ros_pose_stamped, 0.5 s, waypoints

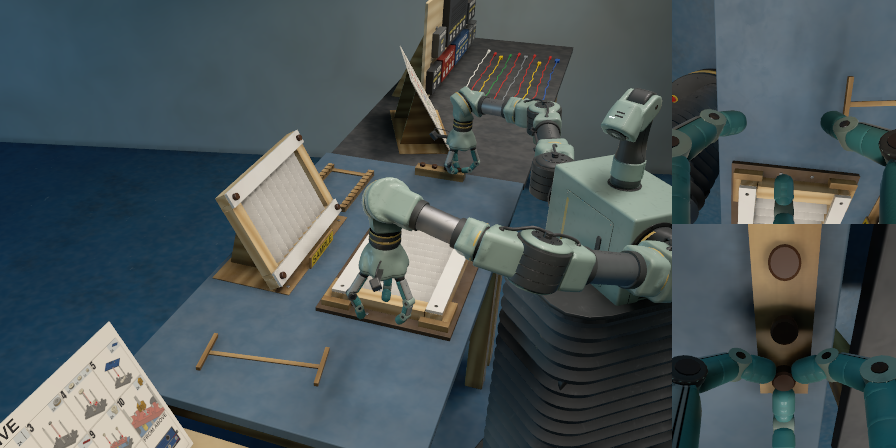R -27 -791 846, 0 0 -100, -94 -34 0, 15, tips 0 -16 133, 13 8 133, -13 7 133. L 586 42 1031, 0 0 -100, 100 -4 0, 68, tips 0 42 147, 37 -21 146, -36 -21 146. Base. Camera 1050 1111 1886, -28 -82 -50, -94 33 0
right_pose: {position: {x: -0.0271, y: -0.7908, z: 0.8456}, orientation: {x: -0.819, y: 0.573, z: 0.001, w: 0.001}}
right_gripper: {position: 0.0150}
right_thumb: {thumb_x: 0.0000, thumb_y: -0.0158, thumb_z: 0.1327}
right_index: {index_x: 0.0134, index_y: 0.0077, index_z: 0.1327}
right_middle: {middle_x: -0.0133, middle_y: 0.0074, middle_z: 0.1328}
left_pose: {position: {x: 0.5855, y: 0.0416, z: 1.0309}, orientation: {x: 0.720, y: 0.694, z: 0.000, w: 0.002}}
left_gripper: {position: 0.0683}
left_thumb: {thumb_x: 0.0000, thumb_y: 0.0420, thumb_z: 0.1467}
left_index: {index_x: 0.0368, index_y: -0.0213, index_z: 0.1463}
left_middle: {middle_x: -0.0362, middle_y: -0.0210, middle_z: 0.1461}
base: {forward: 0.0000, left: 0.0000, turn_left: 0.000}

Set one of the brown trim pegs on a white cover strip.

right_pose: {position: {x: -0.0269, y: -0.7913, z: 0.8704}, orientation: {x: -0.819, y: 0.573, z: 0.001, w: 0.001}}
right_gripper: {position: 0.0000}
right_thumb: {thumb_x: 0.0000, thumb_y: -0.0137, thumb_z: 0.1308}
right_index: {index_x: 0.0098, index_y: 0.0058, index_z: 0.1299}
right_middle: {middle_x: -0.0094, middle_y: 0.0056, middle_z: 0.1298}
left_pose: {position: {x: 0.5859, y: 0.0418, z: 1.0308}, orientation: {x: 0.720, y: 0.694, z: 0.000, w: 0.002}}
left_thumb: {thumb_x: 0.0000, thumb_y: 0.0415, thumb_z: 0.1466}
left_index: {index_x: 0.0372, index_y: -0.0212, index_z: 0.1464}
left_middle: {middle_x: -0.0360, middle_y: -0.0210, middle_z: 0.1462}
base: {forward: 0.0000, left: -0.0001, turn_left: 0.000}
